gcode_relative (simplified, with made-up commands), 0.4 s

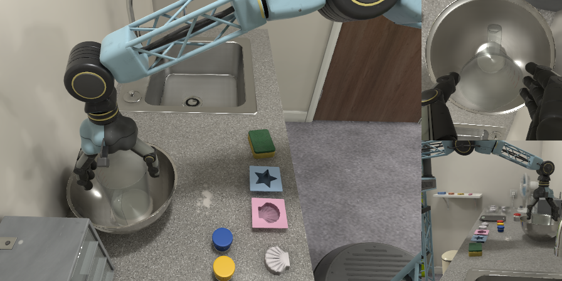R 35 932 143, 0 1 -100, -9 100 1, 129, tips 0 -77 176, 30 74 178, 0 75 178, -30 74 179. Camera -439 704 744, 70 2 -72, 3 -100 0

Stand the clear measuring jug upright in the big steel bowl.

G91 G1 X-0.1 Y0.3 Z20.6 A0.0 B0.0 C0.0 S139.9
M100 (thumb) 0.0 -5.8 0.2
M100 (index) 0.0 6.6 0.1
M100 (middle) 0.0 6.3 0.0
M100 (ring) 0.0 5.6 0.1
